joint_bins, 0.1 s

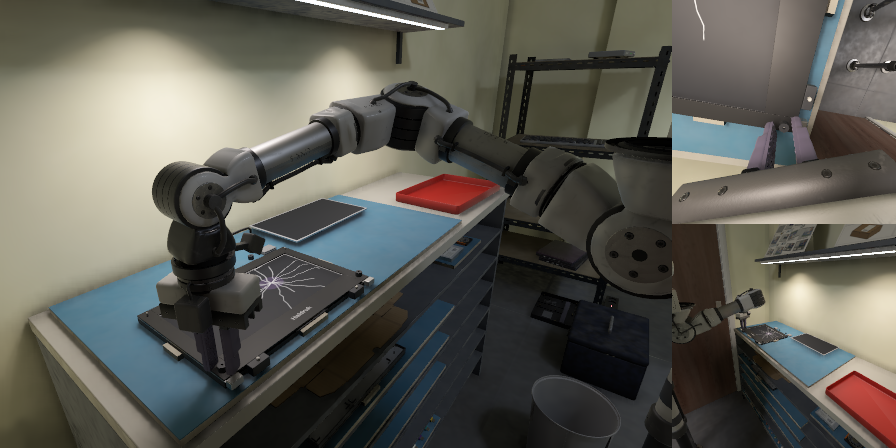R joints 18 110 -97 101 -71 80 152, 672 269 42, 0 0 -100, -95 -30 0, 21. Torso joints 581. Base. Camera 337 512 376, 50 -79 -36, -85 -53 -2

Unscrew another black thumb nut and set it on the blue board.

128 128 128 128 128 128 130 1 128 128 128 128
